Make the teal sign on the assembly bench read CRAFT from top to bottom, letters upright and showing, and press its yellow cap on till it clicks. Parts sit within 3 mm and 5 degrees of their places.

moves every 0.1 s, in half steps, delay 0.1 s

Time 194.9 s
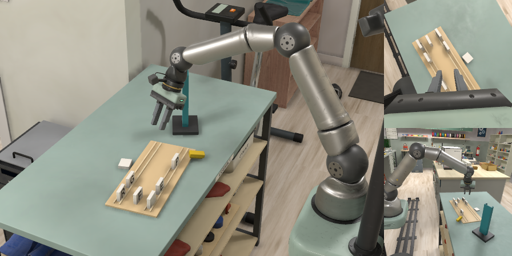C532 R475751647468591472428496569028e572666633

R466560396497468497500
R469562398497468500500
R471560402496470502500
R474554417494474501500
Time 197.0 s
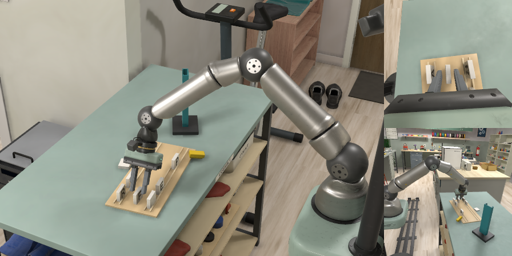C532 R462784608484589457406500535028e549685633

hold
hold
R500500500500500500479
hold
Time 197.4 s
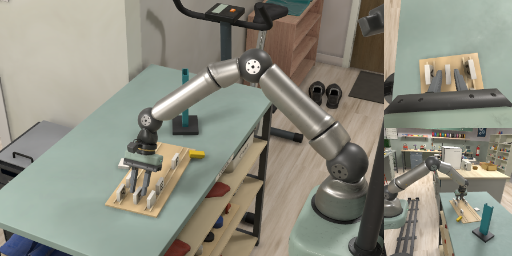C532 R462785608484589458406499535028e549685633

hold
hold
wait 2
R500492500500500500504
R500482500
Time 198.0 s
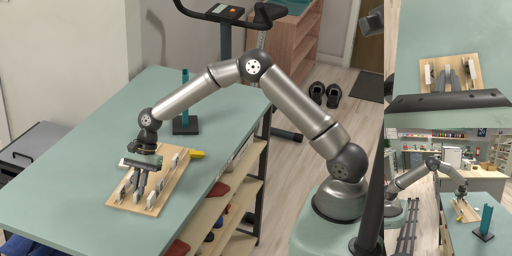C532 R462785608484589458406500535011e549685633

R502464501
R500452503500502500500
R504452514503508500500
R507458526507518498500
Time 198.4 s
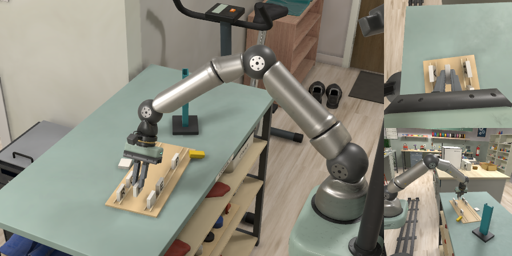C532 R462778609483589458406499535011e551682632

R516456547511534499500
R521450566514548498500
R527444581514558498500
R528442587513562500500
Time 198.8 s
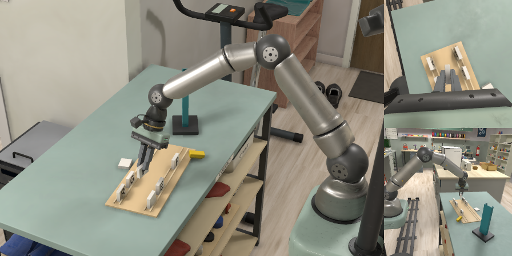C532 R466766621474592472421496562011e559671627

R528442589510564503500
R528444589507564503500
R528448589505564504500
R528448592503566505500
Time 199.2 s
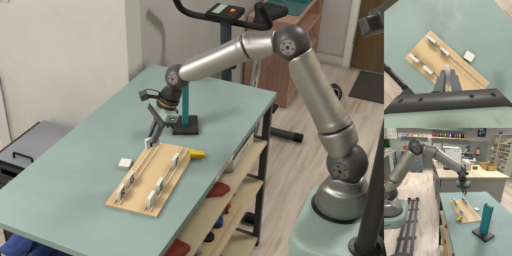C532 R471755638464593492454490588011e570661619

R530450593501566506500
R530452593501564506500
R529454595499564507500
R530456593497566507500
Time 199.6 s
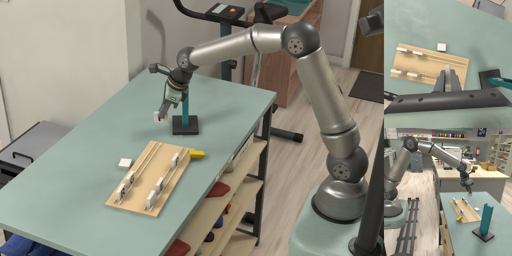C532 R479743662461591514509489599011e576657614

R530458596497566507500
R530462596497566507500
R530464596495566506500
R530466596495566506500
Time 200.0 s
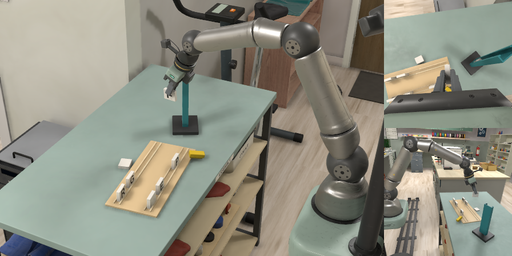C532 R485733683467590529557494582011e575657614

R530470596497566507500
R530472596498566506500
R529474595499566504500
R528478592500564503500
